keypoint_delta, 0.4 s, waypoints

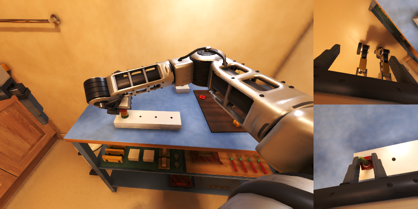R -144 343 387, 3 79 61, 100 0 -4, 27. L -310 202 160, 0 100 0, 90 0 44, 110. Camera 1255, 0 65 76, 100 0 0

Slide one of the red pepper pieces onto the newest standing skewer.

R500500500484500501516500499 L500500500500500500500500501
